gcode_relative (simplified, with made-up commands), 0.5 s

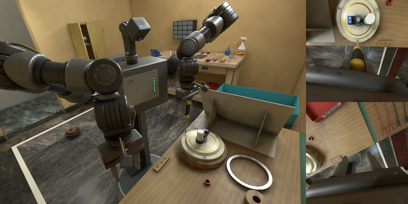R 490 -271 248, 0 0 -100, 0 -100 0, 56. L 346 118 239, 0 0 -100, 8 -100 0, 29. Base. Camera 787 -345 634, -75 46 -48, 56 83 -7

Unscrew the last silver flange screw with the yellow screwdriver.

T2 G91 G1 X3.1 Y2.0 Z0.3 A0.0 B0.1 C-64.6 S0.0
